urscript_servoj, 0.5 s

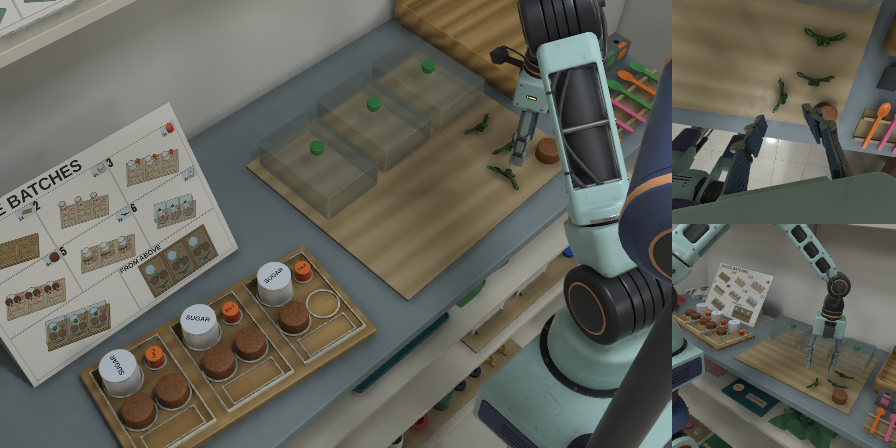R joints 16 40 -33 102 28 47 -87, 405 -322 106, -1 1 -100, 42 -91 -1, 64. Torso joints 421. Base. Camera -168 673 1251, 46 -42 -79, -67 -74 0
servoj([0.2830, 0.6925, -0.5681, 1.7810, 0.4870, 0.8283, -1.5244])
rq_move(137)
set_torso([0.421])
set_base([0.000, 0.000, 0.0000])

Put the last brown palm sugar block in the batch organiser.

servoj([0.4659, 0.8479, -0.5521, 1.5532, 0.5231, 0.8990, -1.6344])
